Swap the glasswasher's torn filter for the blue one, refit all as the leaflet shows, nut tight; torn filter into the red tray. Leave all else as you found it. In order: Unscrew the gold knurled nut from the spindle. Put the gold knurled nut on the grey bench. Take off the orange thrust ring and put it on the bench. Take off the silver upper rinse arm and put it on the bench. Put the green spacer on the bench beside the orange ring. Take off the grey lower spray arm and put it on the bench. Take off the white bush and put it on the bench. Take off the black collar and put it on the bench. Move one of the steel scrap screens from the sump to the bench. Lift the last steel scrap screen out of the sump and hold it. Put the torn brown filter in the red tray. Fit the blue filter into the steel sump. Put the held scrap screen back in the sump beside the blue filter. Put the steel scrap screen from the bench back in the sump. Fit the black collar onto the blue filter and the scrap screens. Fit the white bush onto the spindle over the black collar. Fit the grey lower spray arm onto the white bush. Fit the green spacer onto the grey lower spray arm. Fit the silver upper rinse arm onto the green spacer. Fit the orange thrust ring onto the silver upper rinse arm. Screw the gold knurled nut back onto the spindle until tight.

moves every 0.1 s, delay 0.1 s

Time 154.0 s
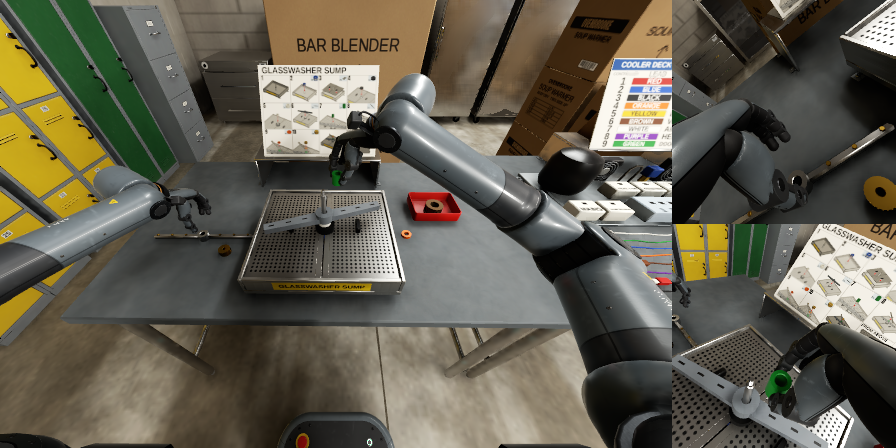C545 R502577365472595488462501592009t517530623i525565625m506545563r486542557e591569299 L397620372504600500497500400057t517490624i527417625m506417625r487459567e376564259 E500545

R488500499500499501500 L489507501
hold
hold
hold
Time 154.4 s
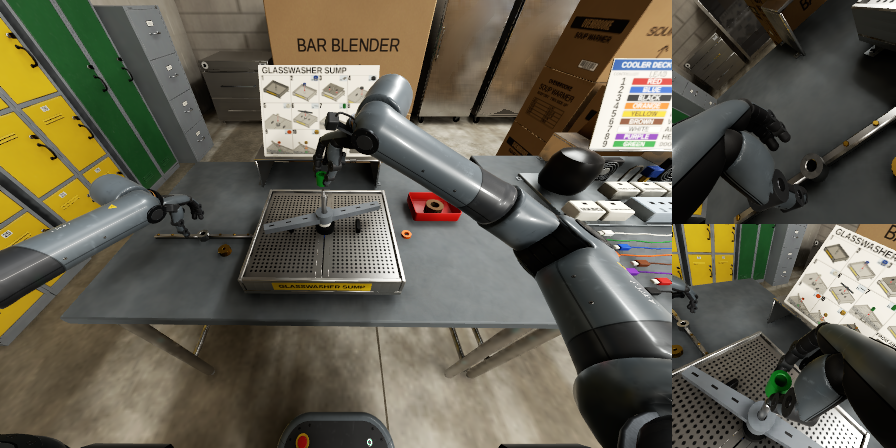C545 R495577365472595487460501592009t517530623i525565625m506545563r486542557e586569301 L390624372500600500497500400057t517490624i527417625m506417625r487459567e377565259 E500545

hold
hold
R501505499 L506507499t500496500i500505500m500505500
R501510498 L512514499
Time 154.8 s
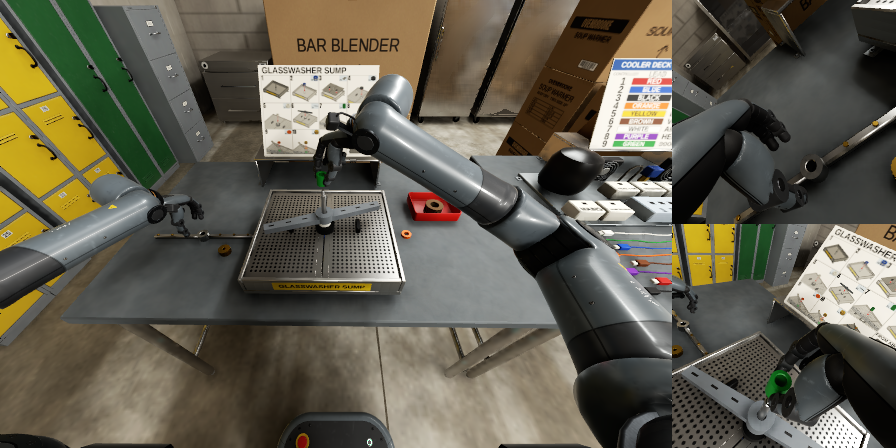C545 R495578365472595487460500592009t517530623i525565625m506545563r486542557e587569301 L390624372500600500498500400057t517490624i527417625m506417625r487459567e377565259 E500545

R501514498 L510518499t500496500i500505500m500505500
R500517499 L504518500t500496500i500504500m500504500
R500522500 L501518500t500496500
R500526500e504509495 L499515500
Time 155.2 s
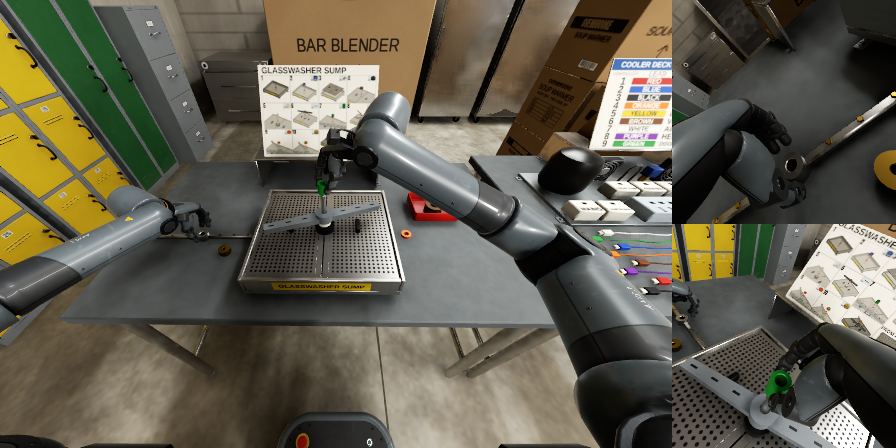C545 R495585364472595487460500592009t517530623i525565625m506545563r486542557e588572300 L394632372500600500497500400046t517485624i526423625m506423625r487459567e377569260 E500545

R500528500 L500508500t500497500i500502500m500502500
R500528500 Lt500499500i500501500m500501500
R500525499 Lm500499500
R500518500 L500500500i500499500m500499500
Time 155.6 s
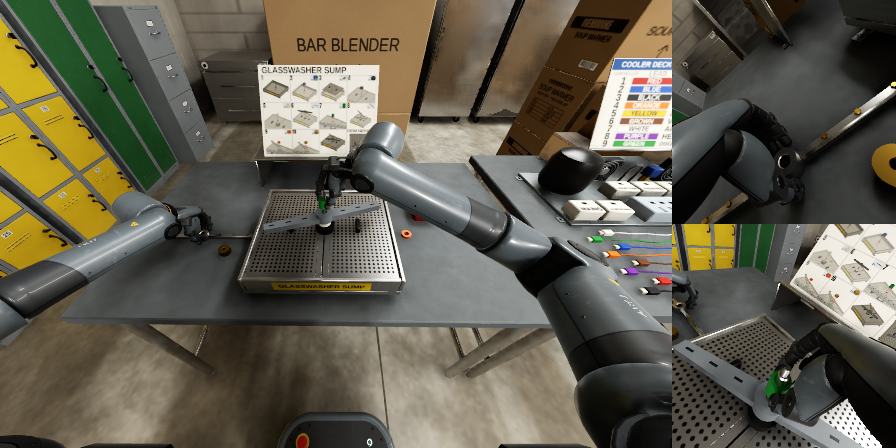C545 R495597364472595487460501592009t517530623i525565625m506545563r486542557e589577297 L394635372500600500497500400041t517483624i526425625m506425625r487459567e378571260 E500545

R500510500
hold
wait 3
R500499500t501507499i499492498 Lt500494500i500505500m500505500
Rt499500500i500499500
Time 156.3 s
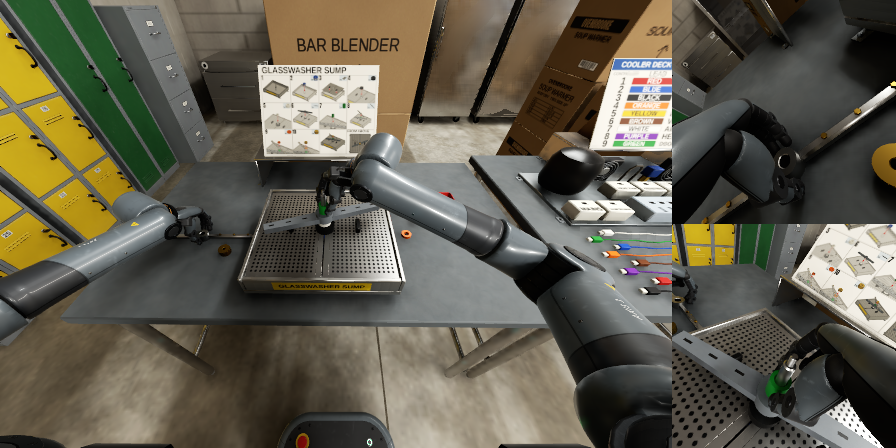C545 R495600364472595487460500592009t517530623i525565625m506545563r486542557e589579296 L394635372500600500497500400042t517483624i526424625m506424625r487459567e378572260 E500545

R500499500t500499500i500501500 L500501500i500505500m500505500
Rt500499500i500502500 Lt500495500i499505500m500505500
Rt501498500i500502500 L500500499t500498500i499505500m500505500
Rt501498500i500503500 Lt500500499i499505500m500505500
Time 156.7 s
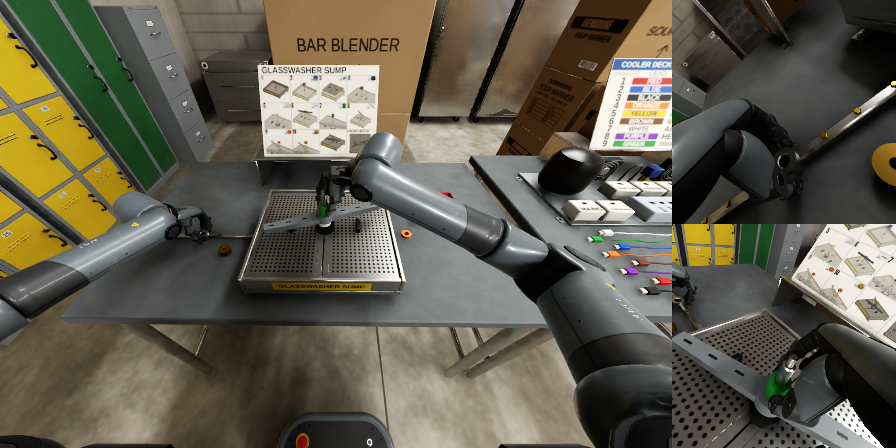C545 R495600364472595487460501592012t516528623i525567625m506545563r486542557e589579296 L394635372500600500497500400031t517477624i526430625m506430625r487459567e378572260 E500545

Rt501493500i501506500m500499504r500499504 L500500500t500498500i500502500m500501500
Rm500498507r500498506 Lt501487497i500505498m500503498r500500499
Rt500495500m500499509r500498507 Lt502477494i499509497m500507497r500500497
Rm500500507r500499505 Lt503471490i499512496m500511495
